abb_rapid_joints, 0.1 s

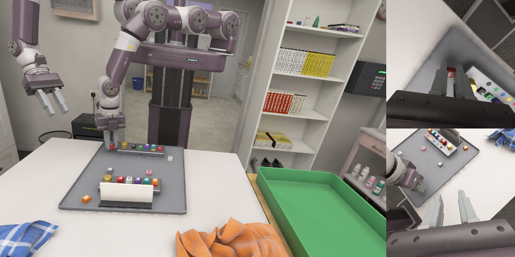R joints 55 43 42 85 60 45 14, 348 -361 172, 37 54 -76, 82 -57 0, 31. L joints -60 92 -10 74 0 25 88, 296 -211 33, 0 1 -100, -48 88 1, 17. Torso joints 904. Base. Camera 1004 2 433, -91 11 -39, 7 99 13
T_ROB_R: MoveAbsJ [54.9,43.2,41.6,84.6,59.7,45.3,13.7], vmax, fine, tool0;
T_ROB_R: g_MoveTo 30.9;
T_ROB_L: MoveAbsJ [-59.6,91.6,-9.5,73.7,-0.4,24.5,88.4], vmax, fine, tool0;
T_ROB_L: g_MoveTo 17.2;
Set_torso [903.8];
Set_base [0.0,0.0,0.0];

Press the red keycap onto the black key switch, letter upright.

T_ROB_L: MoveAbsJ [-59.6,87.9,-8.7,77.9,-0.5,23.2,80.9], vmax, fine, tool0;
T_ROB_L: g_MoveTo 0.0;
Set_base [0.1,-0.1,0.0];
